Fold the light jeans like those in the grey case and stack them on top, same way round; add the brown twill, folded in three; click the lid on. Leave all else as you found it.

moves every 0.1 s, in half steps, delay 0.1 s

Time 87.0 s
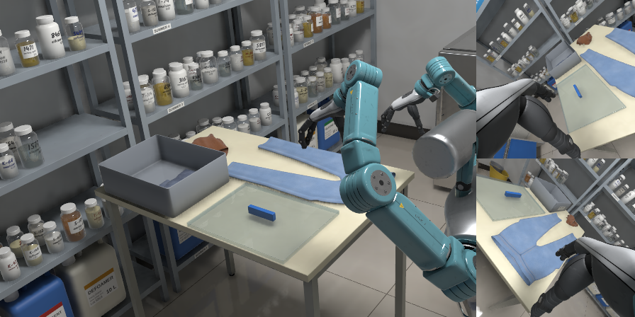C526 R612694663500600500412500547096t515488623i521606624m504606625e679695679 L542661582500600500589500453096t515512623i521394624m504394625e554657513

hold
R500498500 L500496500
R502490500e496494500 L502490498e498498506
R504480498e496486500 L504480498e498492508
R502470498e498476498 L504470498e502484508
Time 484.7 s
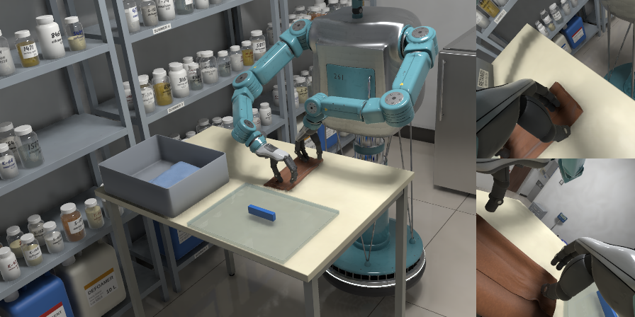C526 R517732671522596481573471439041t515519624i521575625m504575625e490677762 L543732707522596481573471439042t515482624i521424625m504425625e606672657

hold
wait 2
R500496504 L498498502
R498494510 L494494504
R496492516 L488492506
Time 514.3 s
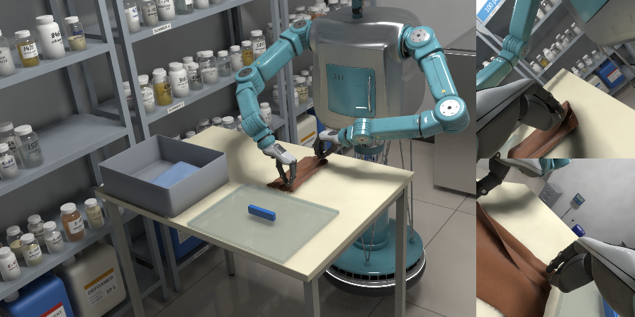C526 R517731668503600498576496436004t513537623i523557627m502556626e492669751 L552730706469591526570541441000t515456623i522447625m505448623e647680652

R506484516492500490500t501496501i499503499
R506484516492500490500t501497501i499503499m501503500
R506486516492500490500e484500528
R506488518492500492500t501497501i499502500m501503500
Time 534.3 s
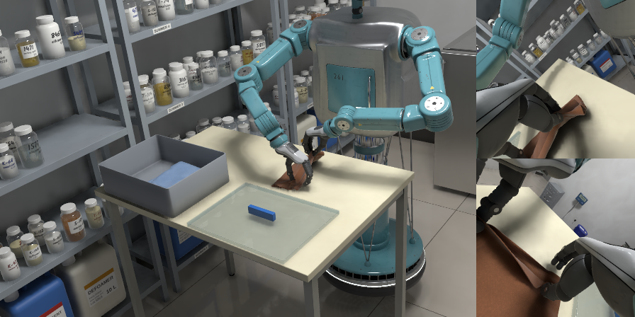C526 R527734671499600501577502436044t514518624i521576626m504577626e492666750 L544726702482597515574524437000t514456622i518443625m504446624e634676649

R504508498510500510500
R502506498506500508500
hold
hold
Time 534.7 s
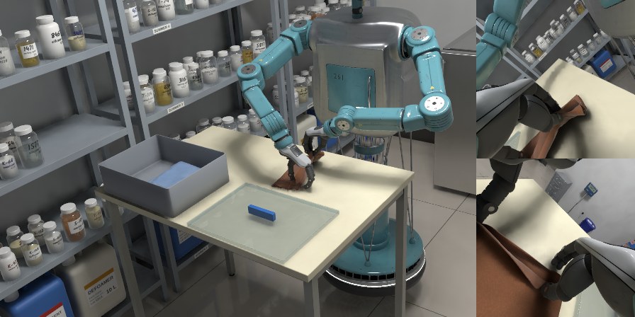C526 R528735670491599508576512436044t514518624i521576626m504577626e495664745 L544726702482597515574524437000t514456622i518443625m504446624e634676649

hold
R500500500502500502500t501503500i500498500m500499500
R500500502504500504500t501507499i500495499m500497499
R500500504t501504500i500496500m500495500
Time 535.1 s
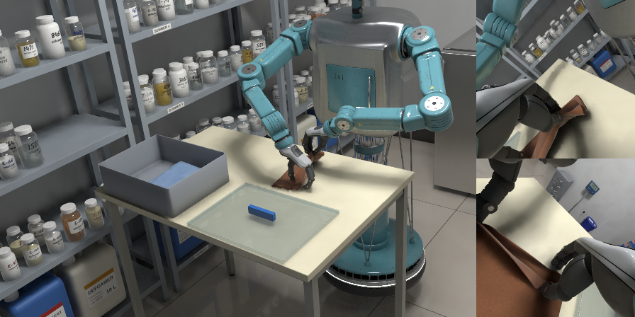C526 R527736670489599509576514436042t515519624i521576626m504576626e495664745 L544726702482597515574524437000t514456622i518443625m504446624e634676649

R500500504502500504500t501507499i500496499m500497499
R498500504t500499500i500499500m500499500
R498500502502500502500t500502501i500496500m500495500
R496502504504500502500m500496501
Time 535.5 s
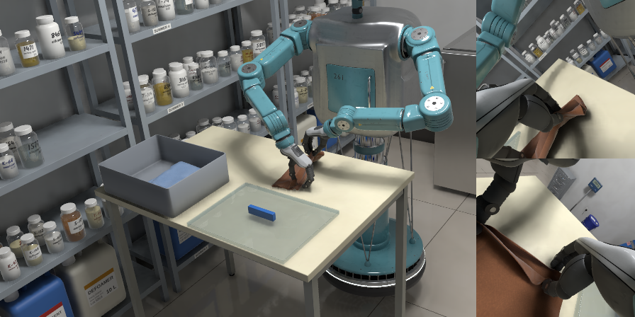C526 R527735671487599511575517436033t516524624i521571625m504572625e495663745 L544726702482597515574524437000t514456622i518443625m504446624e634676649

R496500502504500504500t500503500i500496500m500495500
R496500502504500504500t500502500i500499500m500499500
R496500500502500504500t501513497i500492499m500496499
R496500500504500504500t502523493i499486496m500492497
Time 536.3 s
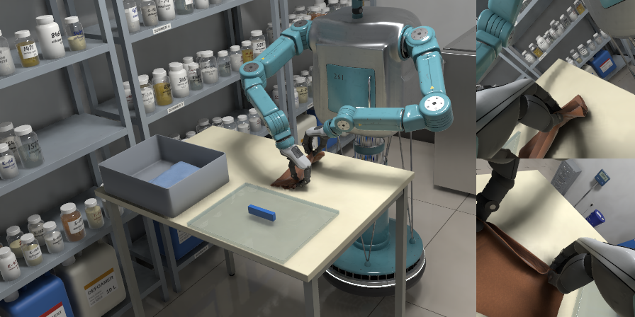C526 R525736671481597516574524438000t517544619i520558623m504558622e497662742 L544726702482597515574524437000t514456622i518443625m504446624e634676649

R494500492
R496500492t500503500i500495499m500499501
R496500494t500506499i500493498m500497500
R494502496t502515494i499487495m500494498
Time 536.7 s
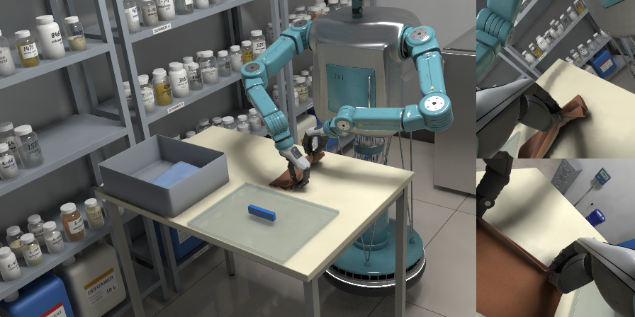C526 R524736670481597516574525438000t516543620i521557623m504558623e498662741 L544726702482597515574524437000t514456622i518443625m504446624e634676649

R494502498t502517493i499486495m500493498
R494500500498500498500t502518492i499485494
R494500502496500496500m500495498
R494500502496500496500t502519491i499484494m501494498
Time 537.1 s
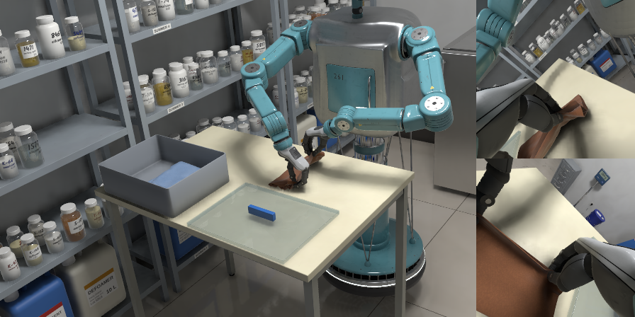C526 R523736670482597515574523438000t516544621i521557624m504555623e498662741 L544726702482597515574524437000t514456622i518443625m504446624e634676649

R496500502496500496500
R498500500496500496500t502519491
Rt502521491i499483493m500494498
Rt502521490m500494497
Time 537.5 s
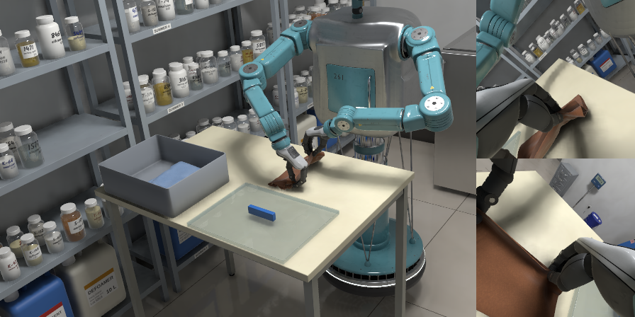C526 R523736670485598513575520437000t516544622i521556625m505554624e496663743 L544726702482597515574524437000t514456622i518443625m504446624e634676649

hold
Rt502522490i499482492m500493497
hold
hold
hold
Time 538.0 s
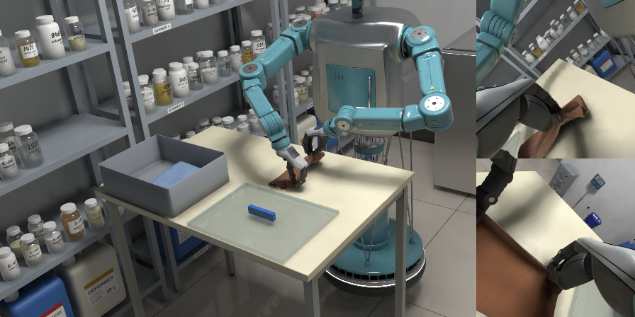C526 R523736670485598513575520437000t518545622i525556625m504552623e496663743 L544726702482597515574524437000t514456622i518443625m504446624e634676649

Rt501522489i495482492m501494497
hold
R498500500
R498498500i491484493m500494497
R498496502498500498500
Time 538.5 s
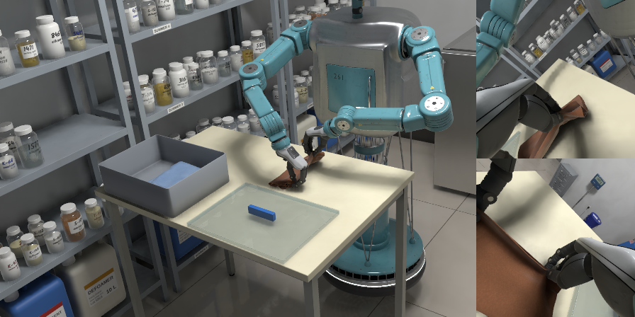C526 R523735670485598512575520437000t520545622i529554625m505551623e496663743 L544726702482597515574524437000t514456622i518443625m504446624e634676649

R498492502496500496500
R494488502496500496500i497480491
R492484502496500494500
R492482504494500492500
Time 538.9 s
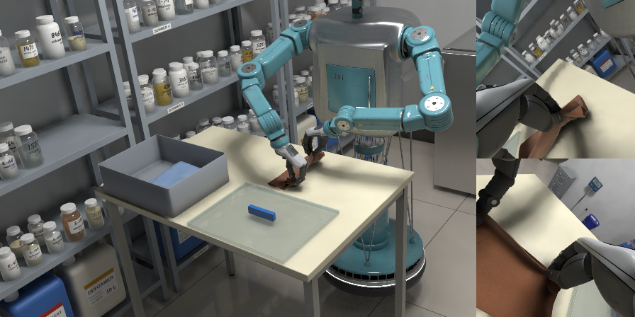C526 R522734670487599510576516437000t517545622i520557626m505551623e494663746 L544726702482597515574524437000t514456622i518443625m504446624e634676649

R492480506492500492500
R490480506492500492500
R490478506492500492500
R492480506494500492500e484492520
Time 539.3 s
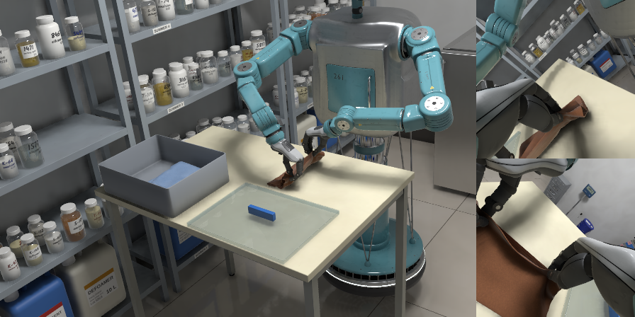C526 R521730671493600506576509436000t517545622i520557626m505551623e491663749 L544726702482597515574524437000t514456622i518443625m504446624e634676649

R492480506494500492500
R492484506496502494500
R494488506496500496500
R496490504496500496500
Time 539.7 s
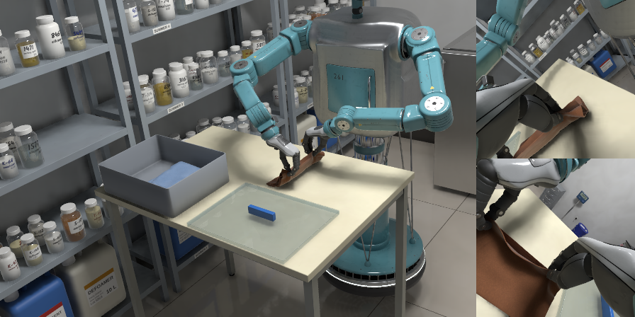C526 R519726673498600501576502436000t517545622i520557626m505551623e487662754 L544726702482597515574524437000t514456622i518443625m504446624e634676649

hold
R500498500
hold
hold
hold
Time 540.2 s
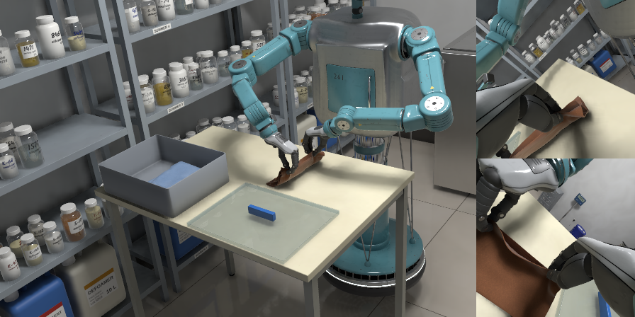C526 R519725673500600500577500436000t517545622i520557626m505550623e487662754 L544726702482597515574524437000t514456622i518443625m504446624e634676649

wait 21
R498500502 L500496500
R496500504500498498500 L498492502500498500500
R494498506498498498500 L496492504
R492494506496498498500 L494492506
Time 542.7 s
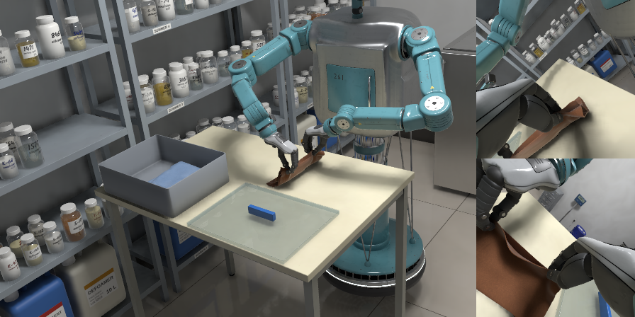C526 R518724674500600500577499436000t517545622i520557626m505550623e487662755 L543724703482597515575524438000t514456622i518443625m504446624e634675649

R488488508496500496500 L492488508
R486484510496500496500 L490484508
R484482510494500496500 L488482510500500502500
R484482510494502494500 L488482512
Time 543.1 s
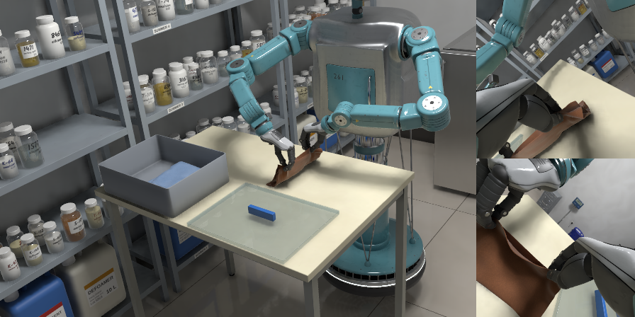C526 R516722675503600497577496437000t517545622i520557626m505550623e485662758 L542722704481597515575524438000t514456622i518443625m504446624e632675649

R484480510494502494500 L488480510
R484480510494500496500 L488480508498502502500
R484478510494500496500 L488478508
R486478508492502496500 L488478508498502502500
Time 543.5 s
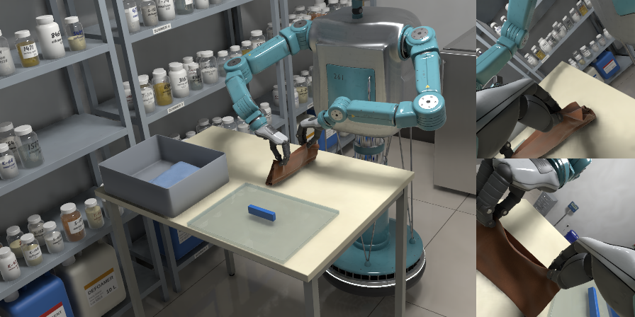C526 R513718677506599492577490436000t517545622i520557626m505550623e483662763 L539718706480597514574524437000t514456622i518443625m504446624e629674649

R486478506492502496500 L488478504496502502500
R486478504492502498500 L490478502496502502500
R484480504492502498500 L488476500496502502500
R484478502490502498500 L488478500494502502500
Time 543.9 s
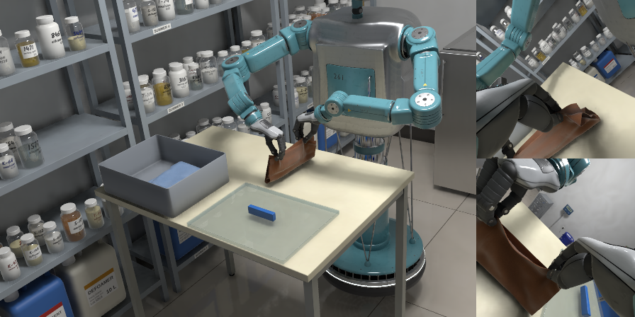C526 R510712678509599486575484436000t518545622i520557626m505550623e480661768 L536712707479597512573524435000t514456622i518443625m504446624e625671649

R482478502490502500500 L488478500494502504500
R484480500492502500500e494490514 L488478498494502504500
R482480498492502502500 L486480498494502504500
R482480498492502502500 L486480496494504504500
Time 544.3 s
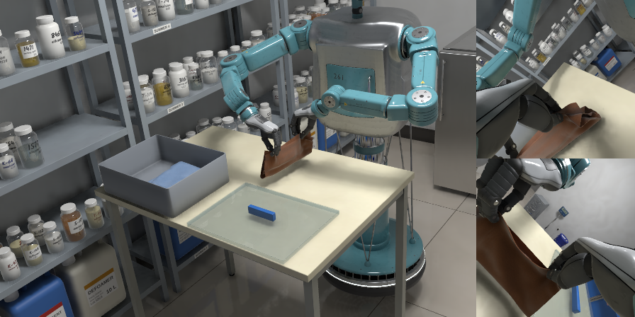C526 R507708678509598480574480436000t518545622i520557626m505550623e479660771 L534708706477597508571522434000t514456622i518443625m504446624e623669649

R482482500494502502500 L484482496494504504500
R480482500494502502500 L484482496496502504500
R480482498494504502500 L484482494496502504500
R480484496494504502500 L486482494494504504500
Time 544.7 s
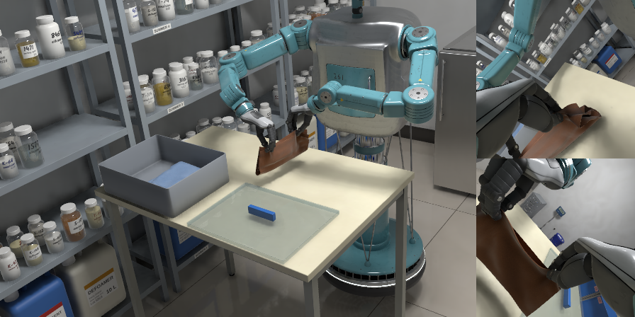C526 R503704678507597475574478436000t518545622i520557626m505550623e478659773 L530704705474597505569522431000t514456622i518443625m504446624e620667649

R480484496494502504500 L484482494494504504500
R480484496494502504500 L484484492496502504500
R480484496494504504500 L484484490496502506500
R480486494494504504500 L484484492494504506500e490482498
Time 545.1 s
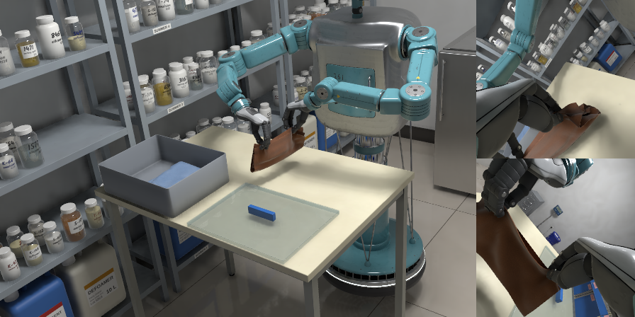C526 R498701677504596471573477435000t518545622i520557626m505550623e478658775 L527701703472596502567521429000t514456622i518443625m504446624e617665649

R480486494494504504500 L482486492494504504500
R478486492494504504500 L482486490494504504500
R478486492494504504500 L482488488496504504500
R480488492494504504500 L484488488496504506500
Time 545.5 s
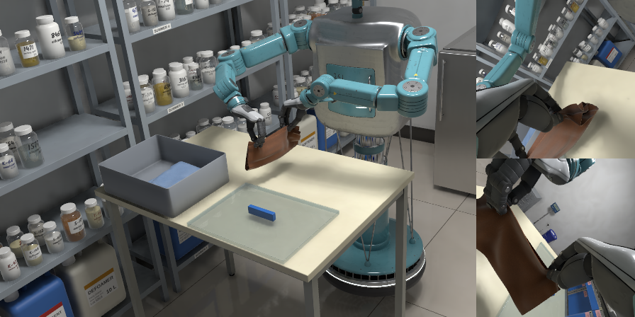C526 R494698675501594467571476434000t518545622i520557626m505550623e477657776 L523698701468595499564520426000t514456622i518443625m504446624e615661648

R478490492494504504500 L484488488496504506500
R478490492496504504500 L482488488494504504500
R480490492496502504500 L482490488494504504500
R482492492496502504500 L486492488496502504500
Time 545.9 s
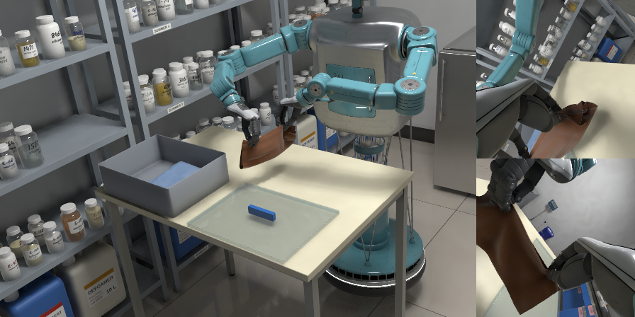C526 R489695673497593463570476433000t518545622i520557626m505550623e477657776 L519695698465594497561520423000t514456622i518443625m504446624e613660649

R486494492496504502500 L490494490498502504500
R488496494498504502500 L490494492498502504500
R492498496498502502500
R496498498 L496498498
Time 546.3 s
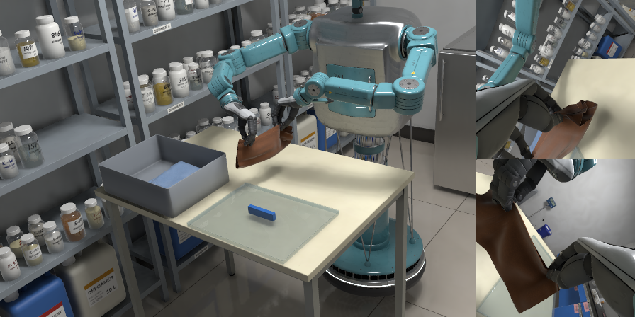C526 R486694672495592461569476432000t518545622i520557626m505550623e477656775 L516694696463593495559520422000t514456622i518443625m504446624e612659649

hold
hold
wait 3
R498500498 L500498498498500500500
R494498498500500502500 L498496498498502502500
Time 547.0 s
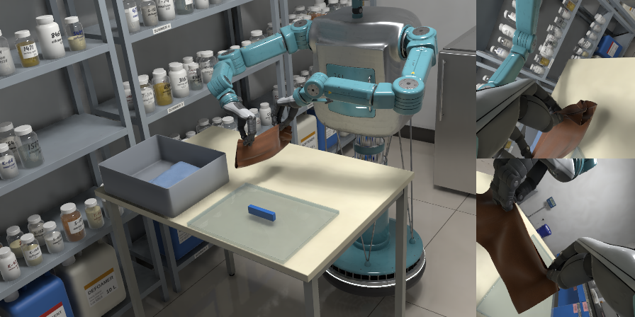C526 R486694671495592461569475432000t518545622i520557626m505550623e477656775 L516694696463593495559520422000t514456622i518443625m504446624e612659649

R492494496498502502500 L494494496
R488492496498502502500 L490492494498502502500
R484488494498504504500e498488498 L486488492498502502500
R480486492498504504500e498486496 L484486490496504502500
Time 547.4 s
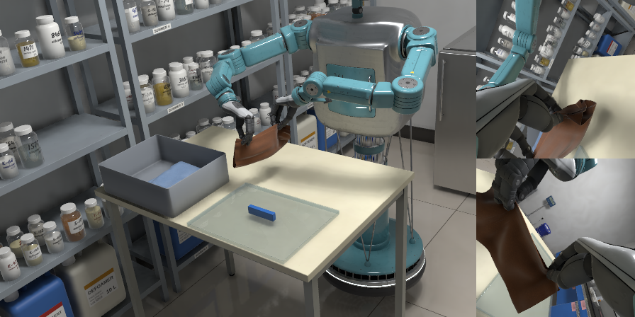C526 R484693671493591460569476432000t518545622i520557626m505550623e477656775 L514693695461592494558519421000t514456622i518443625m504446624e611659649

R476484492496504504500e498490496 L480484488496504504500
R474484492496504504500 L478484488496504504500
R472484490496504506500 L478484486496504504500
R472484490496504506500 L478484486496504504500
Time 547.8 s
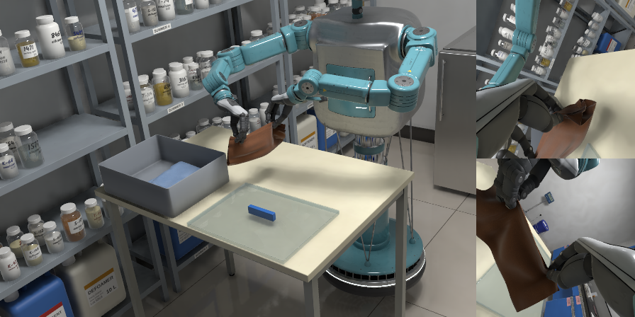C526 R478689669488590458568476430000t518545622i520557626m505550623e477653774 L509689692459591493555518418000t514456622i518443625m504446624e607657651

R472486490496506504500 L476486486496504504500
R472488492496506504500 L476486486496504504500
R470490492496506506500 L476488486496504504500
R470490490496506506500 L476488486496504506500
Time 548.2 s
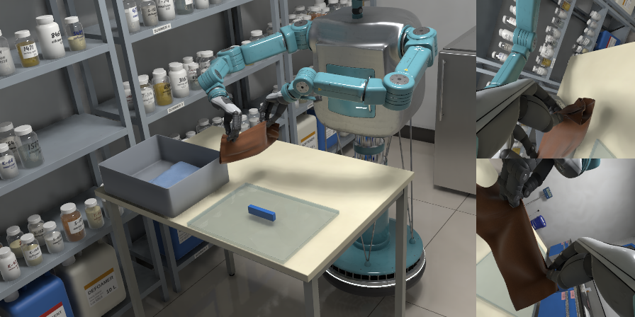C526 R472686667484588456566476428000t518545622i520557626m505550623e477652772 L504686688456589492552518416000t514456622i518443625m504446624e604656652

R470490490498506504500 L474490486494506506500
R470492490498504504500 L474490486494506504500
R468492492496504504500 L474492488496504504500
R468492492496506504500 L474492488496504504500
